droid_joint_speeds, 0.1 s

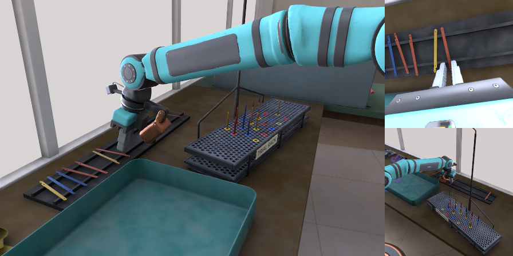R joints -13 17 90 4 55 166, 864 198 55, 27 13 -95, 43 -90 0, 14. Base. Camera 189 600 438, 65 -65 -39, -70 -72 2

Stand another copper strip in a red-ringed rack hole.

[0.02, -0.08, 0.15, 0.09, -0.25, -0.09, 0.88, 0.000, 0.000, 0.00]
